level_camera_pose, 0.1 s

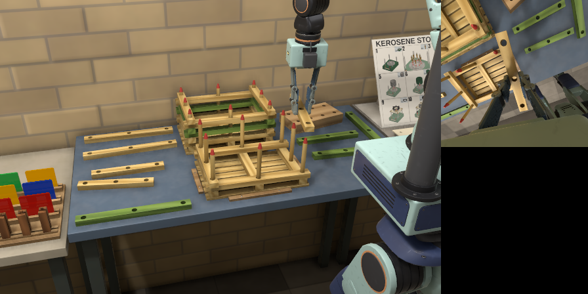R 219 529 1108, 0 100 0, 100 0 5, 23. Base. Camera 726, 0 51 86, 100 1 0
R555632527500600500600500505023 B500500500

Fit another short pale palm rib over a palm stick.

R551633525500600500598501517000
